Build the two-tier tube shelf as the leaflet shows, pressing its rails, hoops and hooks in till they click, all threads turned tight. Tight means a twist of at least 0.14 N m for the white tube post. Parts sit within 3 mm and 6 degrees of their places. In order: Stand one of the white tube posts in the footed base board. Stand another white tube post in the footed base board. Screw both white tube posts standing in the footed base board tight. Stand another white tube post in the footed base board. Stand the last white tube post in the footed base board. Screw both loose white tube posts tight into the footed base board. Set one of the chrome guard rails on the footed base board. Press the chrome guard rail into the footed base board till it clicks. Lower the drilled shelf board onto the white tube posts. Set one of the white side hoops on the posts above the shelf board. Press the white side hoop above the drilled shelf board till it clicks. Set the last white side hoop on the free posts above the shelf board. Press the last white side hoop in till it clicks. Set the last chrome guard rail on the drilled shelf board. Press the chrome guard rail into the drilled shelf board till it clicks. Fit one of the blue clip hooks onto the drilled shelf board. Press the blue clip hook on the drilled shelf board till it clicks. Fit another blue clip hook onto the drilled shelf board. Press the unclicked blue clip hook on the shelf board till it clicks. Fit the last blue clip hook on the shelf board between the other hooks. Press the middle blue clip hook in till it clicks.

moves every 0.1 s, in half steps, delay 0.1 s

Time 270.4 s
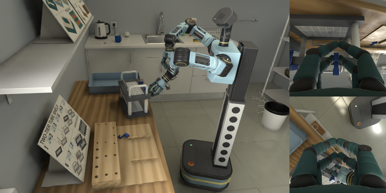C529 R548646635500600500586500450001t519489630i519507628m481509628r481491628e593578697 L515677584431569477532501405000t519508630i519495630m481488631r481506631e556591536

Rt500507497i500491496m500490496r500510496
Rt500520489i500474483m500473483r500527483
Rt500527482i500465471m500464470r500536471
Rt500520487i500472479m500471478r500529478
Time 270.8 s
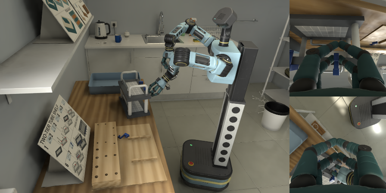C529 R548646635500600500586500450000t519493628i519503626m481505627r481495627e593578697 L515677584431569477532501405000t519508630i519495630m481488631r481506631e556591536

Rt500514492i500480487m500479486r500521486
Rt500508497i500489494m500487493r500512493 Li500504499
Rt500501500i500498499m500496498r500503498
Rt500495502i500506503m500505502r500495502
